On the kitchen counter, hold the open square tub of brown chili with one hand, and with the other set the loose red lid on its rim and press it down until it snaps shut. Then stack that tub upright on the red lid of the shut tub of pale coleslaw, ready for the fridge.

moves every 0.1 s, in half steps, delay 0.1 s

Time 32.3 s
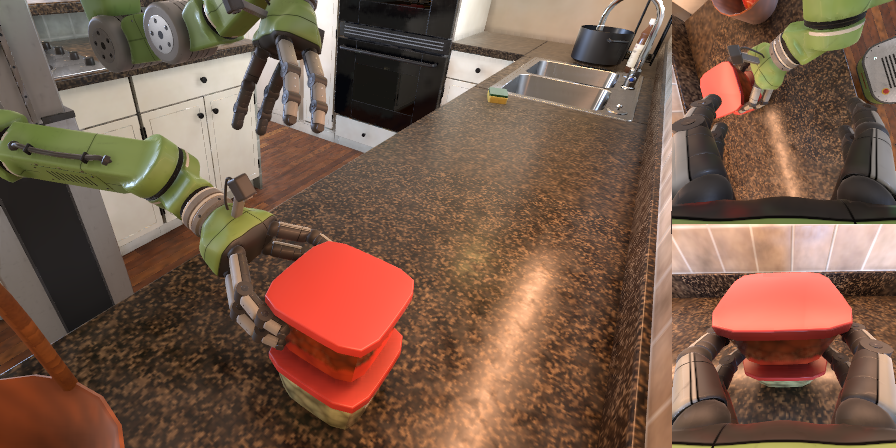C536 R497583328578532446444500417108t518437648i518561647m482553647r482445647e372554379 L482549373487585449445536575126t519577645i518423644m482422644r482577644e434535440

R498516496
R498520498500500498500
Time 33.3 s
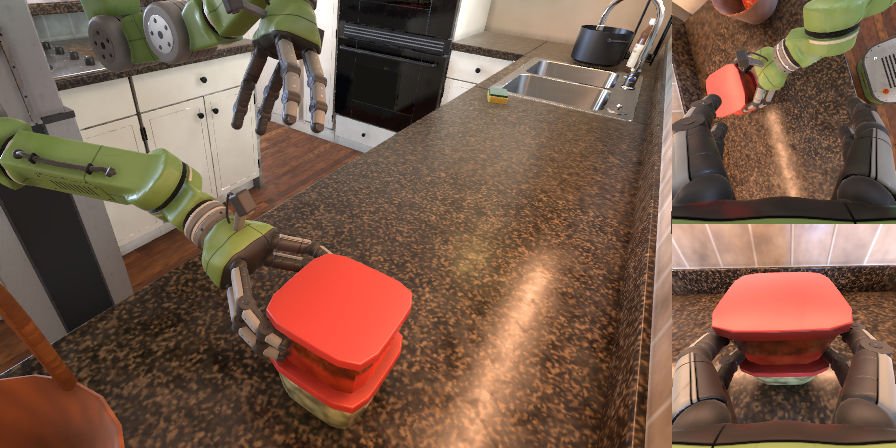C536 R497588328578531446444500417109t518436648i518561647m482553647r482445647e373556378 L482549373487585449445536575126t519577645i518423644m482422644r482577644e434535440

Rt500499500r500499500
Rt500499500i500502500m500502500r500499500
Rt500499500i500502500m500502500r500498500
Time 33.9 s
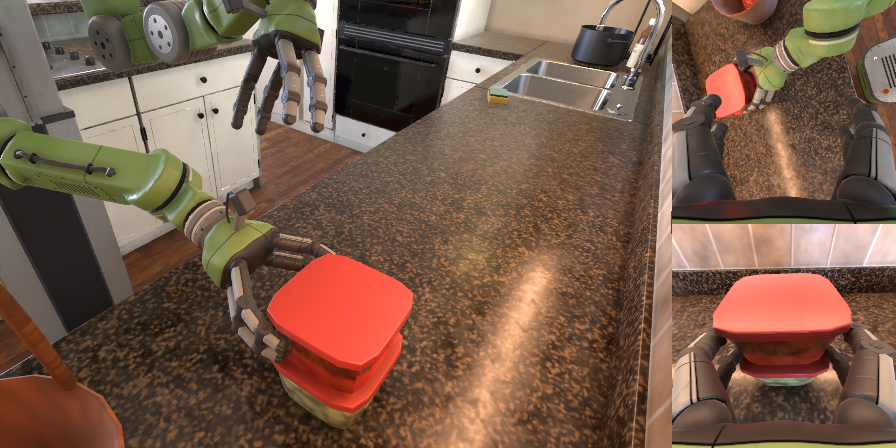C536 R497587328579531446444500417119t518432647i518567647m482559647r482438647e373556378 L482549373487585449445536575126t519577645i518423644m482422644r482577644e434536440

Rt500498500i500504500m500508499r500494500
Rt500501500i500499500r500499500
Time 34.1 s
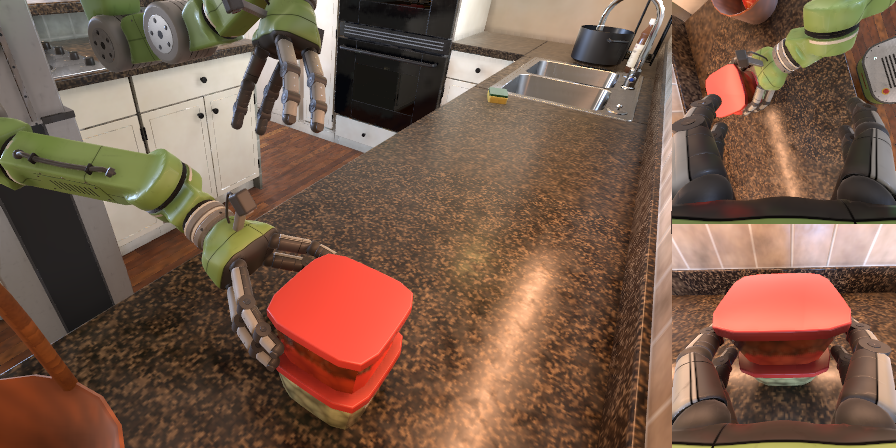C536 R497587328579531446444500417126t518427647i518573647m482570647r482429647e373556378 L482549373487585449445536575126t519577645i518423644m482422644r482577644e434536440

Ri500498500
R494498502
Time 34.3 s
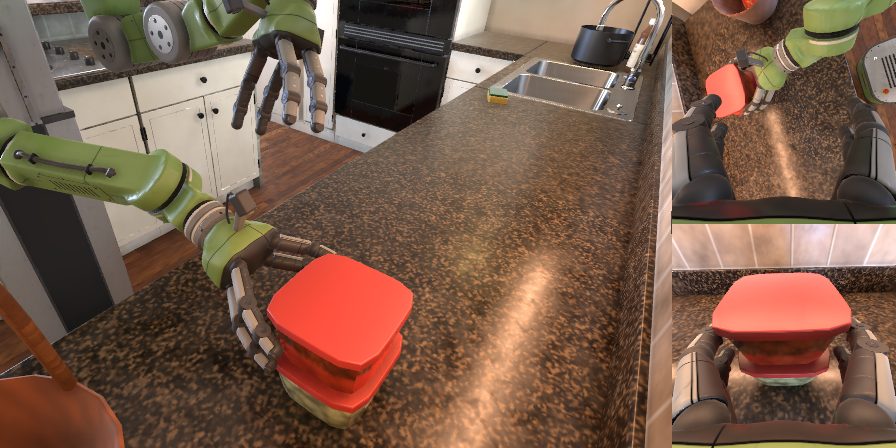C536 R497587328579531446444500417126t518428647i518572647m482570647r482429647e373556378 L482549373487585449445536575126t519577645i518423644m482422644r482577644e434536440

R482496512
R468492522
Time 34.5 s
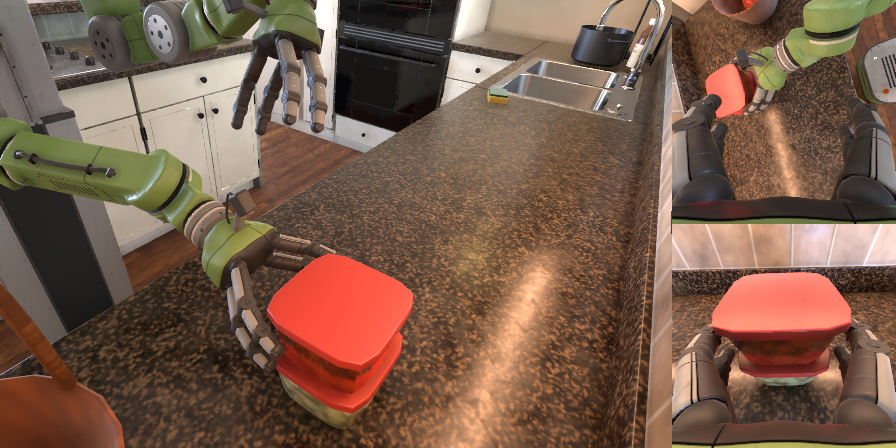C536 R497587328579531446444500417126t518429647i518571647m482571647r482429647e372557379 L482549373487585449445536575126t519577645i518423644m482422644r482577644e434535440

R452488533
R440480539
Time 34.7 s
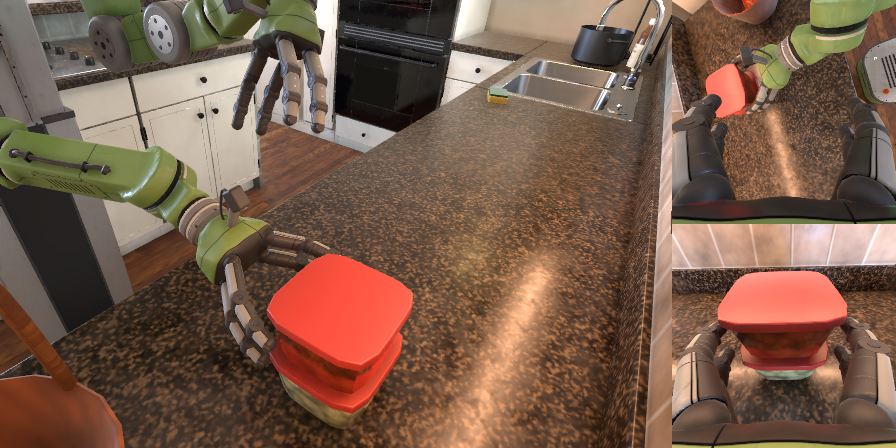C536 R493587331579531447444500417126t518429647i518571647m482571647r482429647e367557381 L483549373486585449445536575126t519577645i518423644m482422644r482577644e434535440

R431474543
R433470543
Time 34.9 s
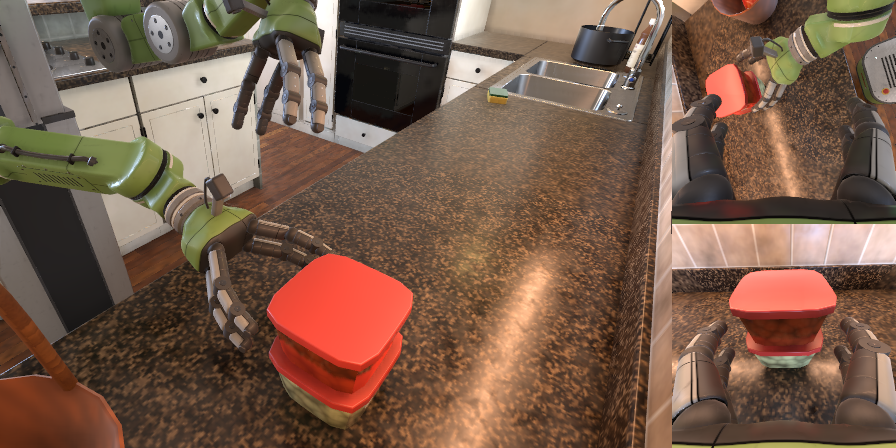C536 R486585335579531447444500417126t518429647i518571647m482571647r482429647e359557383 L482549373486585449445536575126t519577645i518423644m482422644r482577644e434535440

R448474535
R464482524e464506510
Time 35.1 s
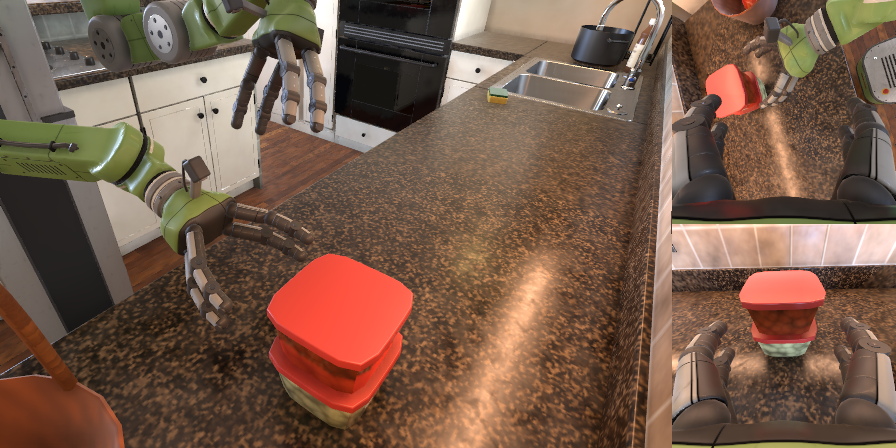C536 R480582340579531447444500417126t518429647i518571647m482571647r482429647e353557385 L482549373486585449445536575126t519577645i518423644m482422644r482577644e434535440

R480490512e482510504
Re494506502
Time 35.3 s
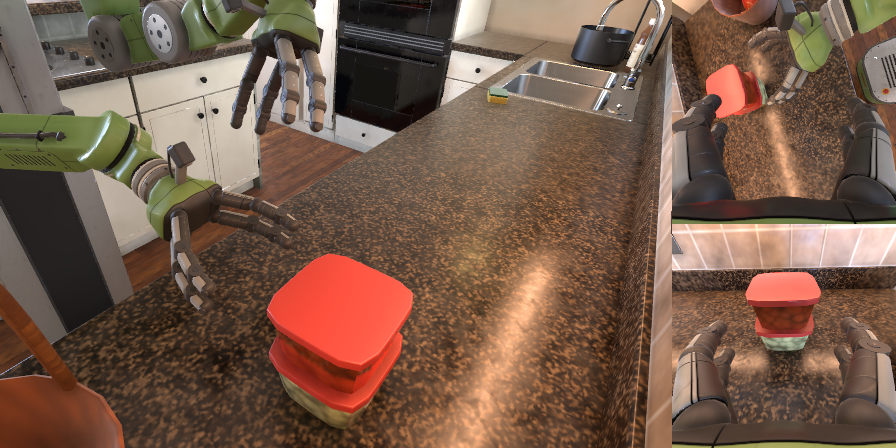C536 R477580342579531447444500417126t518429647i518571647m482571647r482429647e350558385 L482549373487585449445536575126t519577645i518423644m482422644r482577644e435536440

hold
hold
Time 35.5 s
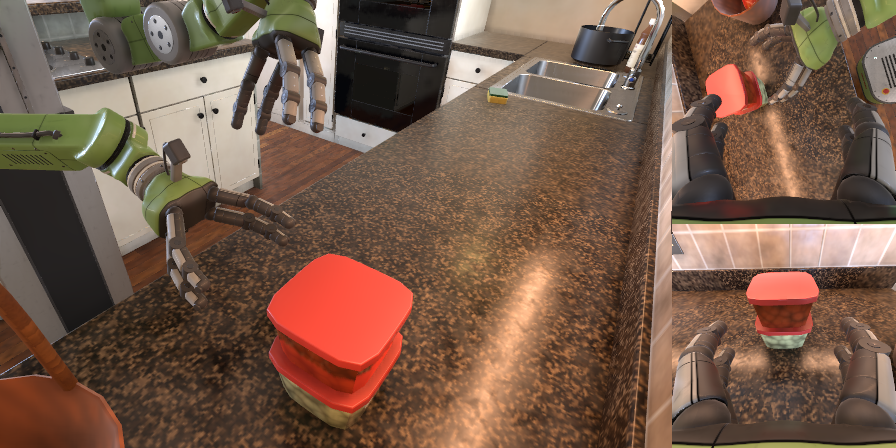C536 R476580342579531447444500417126t518429647i518571647m482571647r482429647e350558385 L482549373487585449445536575126t519577645i518423644m482422644r482577644e435536440

hold
hold
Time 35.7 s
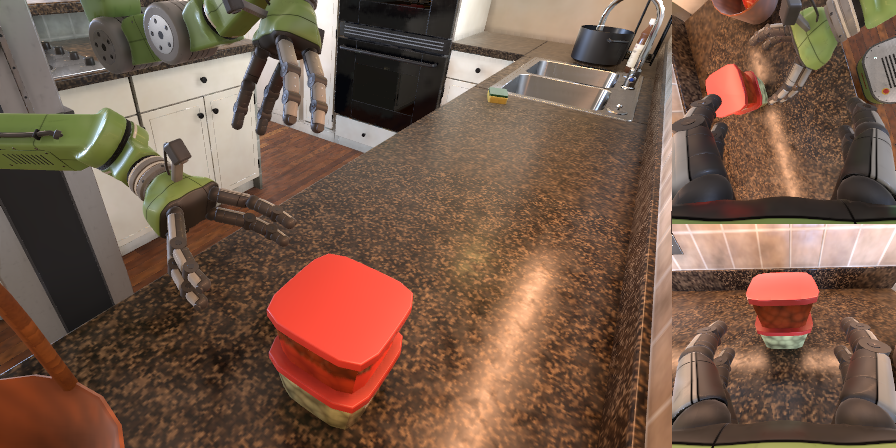C536 R476580342579531446444500417126t518429647i518571647m482571647r482429647e350558385 L482549373487585449445536575126t519577645i518423644m482422644r482577644e434536440

hold
hold
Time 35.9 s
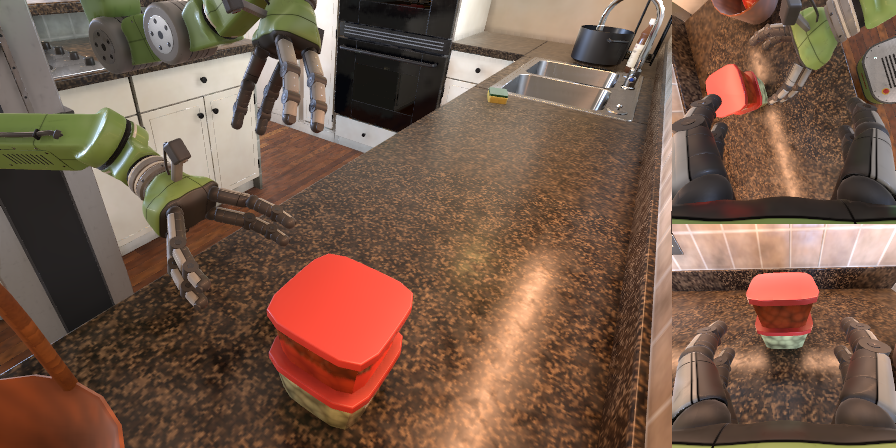C536 R476580342579531446444500417126t518429647i518571647m482571647r482429647e350558385 L482549373487585449445536575126t519577645i518423644m482422644r482577644e434536440

hold
hold
hold
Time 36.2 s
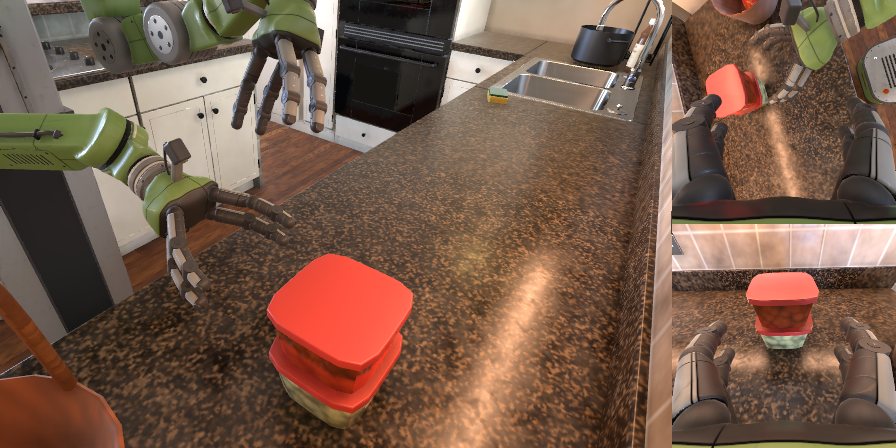C536 R476580342579531446444500417126t518429647i518571647m482571647r482429647e350558385 L482549373487585449445536575126t519577645i518423644m482422644r482577644e434536440

hold
hold
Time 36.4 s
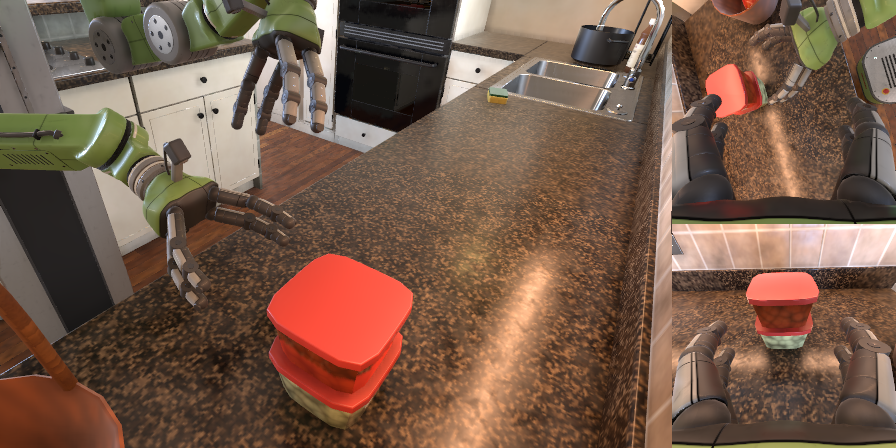C536 R476580342579531446444500417126t518429647i518571647m482571647r482429647e350558385 L482549373487585449445536575126t519577645i518423644m482422644r482577644e434536440

hold
hold
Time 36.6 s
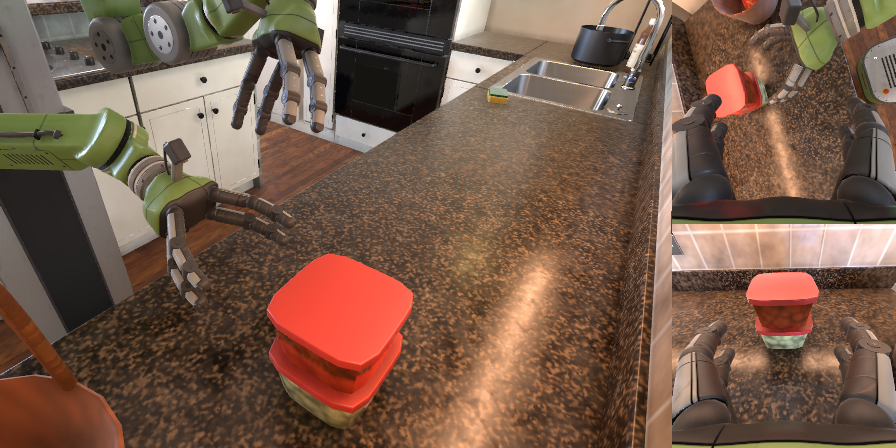C536 R476580342579531446444500417126t518429647i518571647m482571647r482429647e350558385 L482549373487585449445536575126t519577645i518423644m482422644r482577644e434536440

hold
hold
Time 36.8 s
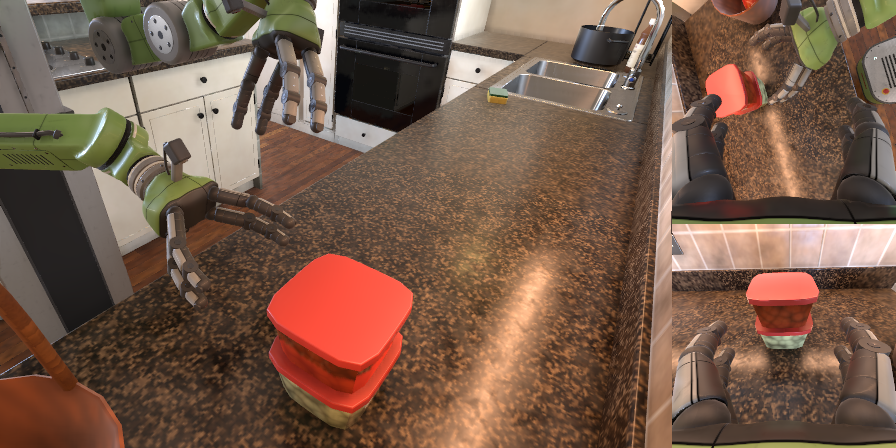C536 R476580342579531446444500417126t518429647i518571647m482571647r482429647e350558385 L482549373487585449445536575126t519577645i518423644m482422644r482577644e434536440

done
